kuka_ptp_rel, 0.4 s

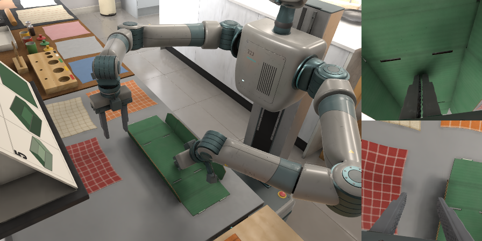R joints 93 28 -85 82 92 -97 -33, 686 -156 867, 0 1 -100, -100 5 0, 62. L joints 84 42 -91 111 101 -55 -30, 552 51 799, -3 -58 -81, 100 -5 0, 4. Torso joints 549. Base. Camera 981 570 1549, -49 -60 -64, -79 61 4

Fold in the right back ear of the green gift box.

R: PTP_REL {A1 -2.84, A2 0.55, A3 -0.54, A4 -0.48, A5 -2.20, A6 2.29, A7 -1.24}
L: GRIP(7.2)
